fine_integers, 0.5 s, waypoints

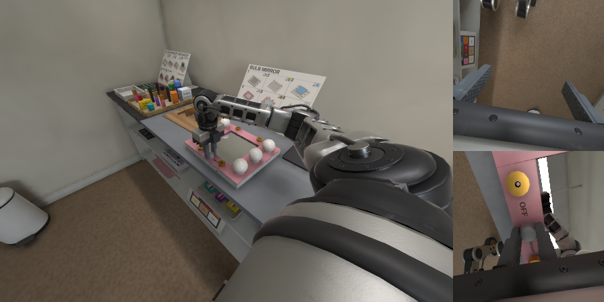R 449 -354 47, 0 0 -100, -3 -100 0, 23. L 293 199 395, 0 0 -100, 0 100 0, 110. Base. Head -48 39. Camera 98 -63 432, 52 -57 -63, -74 -68 0
44894,-35377,4723,31407,-504,-4,2285,29264,19870,39533,4,-31411,13,11000,0,0,0,-8296,6876

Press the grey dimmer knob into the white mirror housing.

44935,-35299,4893,31402,-490,-28,3784,29259,19864,39580,-3,-31416,10,11000,-7,2,1,-8292,6876
